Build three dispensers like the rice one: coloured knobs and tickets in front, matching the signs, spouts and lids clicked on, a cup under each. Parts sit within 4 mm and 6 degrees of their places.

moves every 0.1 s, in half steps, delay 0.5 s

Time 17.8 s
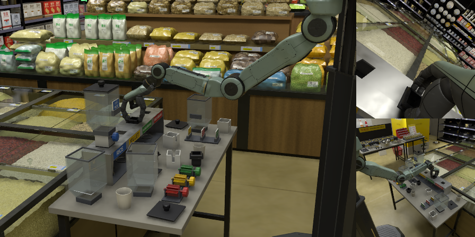C518 R448657732496600500404496529043t519523648i530585650m508586649r486551568e558611694

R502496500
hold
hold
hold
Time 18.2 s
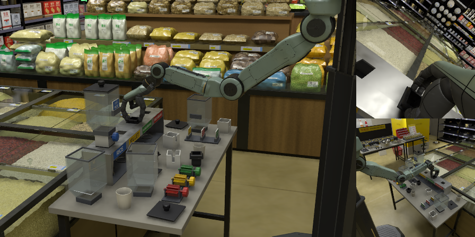C518 R448657732497600500404497529043t519523648i530585650m508586649r486551568e558612694

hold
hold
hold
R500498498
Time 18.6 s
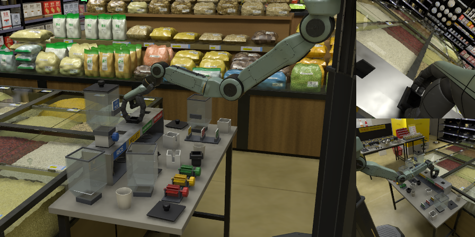C518 R448657732498600500404498529043t519523648i530585650m508586650r486551568e558612694

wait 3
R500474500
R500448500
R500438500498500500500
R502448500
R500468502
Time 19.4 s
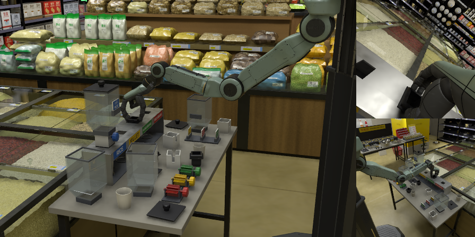C518 R448657732498600500404498529043t519523648i530585650m508586650r486551568e558612694

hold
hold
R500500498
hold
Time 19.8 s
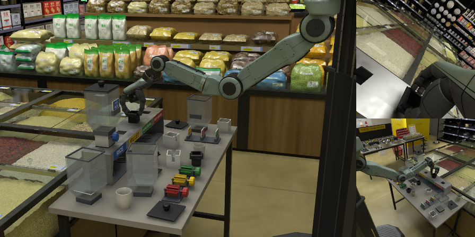C518 R448648732497600499404498529043t519524648i530585650m508586650r486551568e557610695

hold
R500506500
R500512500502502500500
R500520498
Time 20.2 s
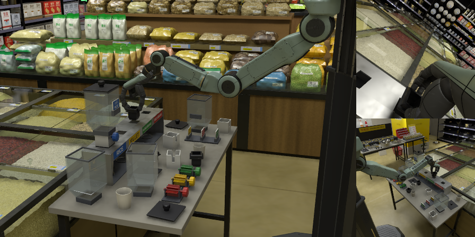C518 R448644732498600499404498529043t519524648i530585650m508586650r486551568e556609695

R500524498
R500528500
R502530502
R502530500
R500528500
